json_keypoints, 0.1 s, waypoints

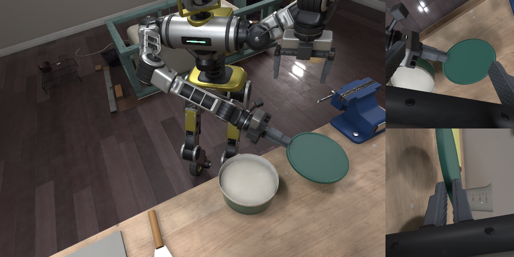R 376 370 92, 20 95 -25, 5 24 97, 9. L 285 372 274, 0 0 -100, 0 100 0, 110. Camera 910 357 716, -60 -34 -72, -35 93 -14
{"right": {"points": [351.3, 256.2, 121.7, 374.9, 366.5, 78.2, 376.3, 373.4, 106.2]}, "left": {"points": [285.3, 371.6, 393.8, 285.2, 436.6, 273.8, 285.4, 306.6, 273.8]}}

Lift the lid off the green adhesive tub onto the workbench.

{"right": {"points": [355.2, 254.9, 79.3, 375.0, 367.0, 39.0, 376.1, 373.0, 65.3]}, "left": {"points": [285.3, 371.7, 394.0, 285.2, 436.6, 273.9, 285.3, 306.6, 274.0]}}
